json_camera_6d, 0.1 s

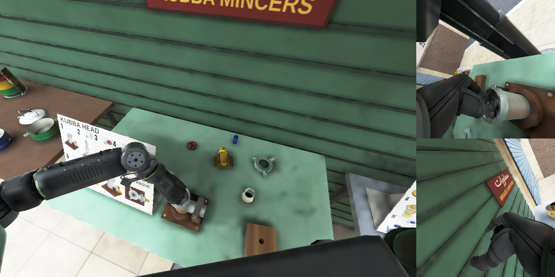R 628 -172 223, 13 -62 78, 99 10 -8, 37, tips 13 5 105, 13 73 105, 5 37 63, -8 34 55, -18 33 50. L -95 188 543, 25 42 87, -65 -60 47, 0, tips 14 -31 105, 14 -49 106, 5 -38 53, -8 -36 47, -18 -35 42. Base. Head -8 52. Camera 688, 0 -62 -79
{"right": {"position": [0.628, -0.172, 0.223], "rotation": [0.028, -0.779, -0.626, 0.992, 0.100, -0.080], "gripper": 0.037, "thumb": [0.013, 0.005, 0.105], "index": [0.013, 0.073, 0.105], "middle": [0.005, 0.037, 0.063], "ring": [-0.008, 0.034, 0.055], "little": [-0.018, 0.033, 0.050]}, "left": {"position": [-0.095, 0.188, 0.543], "rotation": [-0.721, 0.681, -0.126, -0.647, -0.597, 0.473], "gripper": 0.000, "thumb": [0.014, -0.031, 0.105], "index": [0.014, -0.049, 0.106], "middle": [0.005, -0.038, 0.053], "ring": [-0.008, -0.036, 0.047], "little": [-0.018, -0.035, 0.042]}, "base": [0.000, 0.000, 0.000], "head": [-0.143, 0.902]}

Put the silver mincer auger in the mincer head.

{"right": {"position": [0.628, -0.172, 0.223], "rotation": [0.028, -0.779, -0.626, 0.992, 0.100, -0.080], "gripper": 0.037, "thumb": [0.013, 0.005, 0.105], "index": [0.013, 0.074, 0.105], "middle": [0.004, 0.037, 0.062], "ring": [-0.008, 0.034, 0.055], "little": [-0.018, 0.033, 0.051]}, "left": {"position": [-0.095, 0.188, 0.543], "rotation": [-0.721, 0.681, -0.126, -0.648, -0.597, 0.473], "gripper": 0.001, "thumb": [0.014, -0.031, 0.105], "index": [0.014, -0.051, 0.106], "middle": [0.005, -0.038, 0.053], "ring": [-0.009, -0.036, 0.046], "little": [-0.018, -0.034, 0.043]}, "base": [0.000, 0.000, 0.000], "head": [-0.142, 0.902]}
